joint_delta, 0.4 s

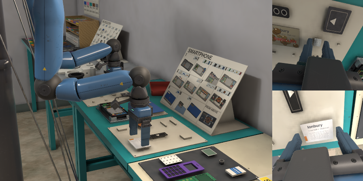R joints 28 -13 117 0 -104 -28, 319 -341 36, -1 0 -100, 0 -100 0, 88. L joints 2 1 102 0 -103 -3, 441 229 34, 0 0 -100, -1 -100 0, 27. Torso joints 702. Base. Camera -170 -1396 585, 39 87 -31, 91 -41 0

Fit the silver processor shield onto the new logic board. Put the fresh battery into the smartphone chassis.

R500498477500525500500 L499497477500526501500 B500500500
